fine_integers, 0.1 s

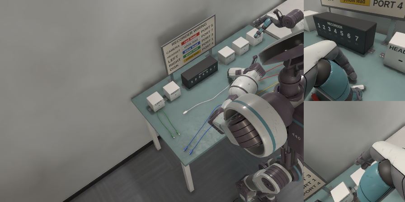R 630 -459 328, 44 60 -67, 70 -70 -16, 119, tips 21 -14 152, 30 130 154, 6 130 155. L 625 -293 25, 41 -31 -85, -62 -79 -1, 11, tips 21 -36 153, 23 -80 155, 9 -54 93. Base. Camera -343 649 1560, 59 -18 -79, -51 -84 -19
62997,-45859,32846,-23673,-8888,-9419,11900,2128,-1357,15191,2995,12957,15361,573,13024,15452,62518,-29299,2493,27160,-9476,7669,1058,2140,-3605,15342,2328,-7999,15507,882,-5408,9258,0,0,0

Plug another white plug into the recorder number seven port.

63006,-45851,32857,-23669,-8889,-9427,11900,2125,-1353,15192,2996,12954,15362,572,13023,15453,62400,-29106,3790,27174,-9480,7634,1000,2133,-3611,15339,2324,-7996,15504,880,-5405,9244,2,-1,0
